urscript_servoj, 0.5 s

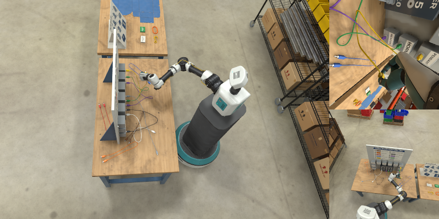R joints -8 72 98 21 -93 10, 300 -682 206, -63 -60 -50, 78 -47 -41, 4, tips 15 32 124, 16 57 125, 7 45 63, -10 43 56, -22 42 51. Torso joints 359. Base. Camera 1114 273 1968, -37 -29 -88, -77 62 12
servoj([-0.1470, 1.2502, 1.7165, 0.3712, -1.6246, 0.1769])
rq_move(245)
set_thumb([0.015, 0.032, 0.124])
set_index([0.016, 0.057, 0.125])
set_middle([0.007, 0.045, 0.063])
set_ring([-0.010, 0.043, 0.056])
set_little([-0.022, 0.042, 0.051])
set_torso([0.359])
set_base([0.000, 0.000, 0.0000])

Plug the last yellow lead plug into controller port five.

servoj([-0.0971, 1.2435, 1.7795, 0.4884, -1.4016, -0.2312])
rq_move(255)
set_thumb([0.016, 0.046, 0.120])
set_index([0.018, 0.044, 0.120])
set_ring([-0.010, 0.042, 0.056])
set_little([-0.022, 0.042, 0.050])
set_base([0.000, 0.000, -0.0002])
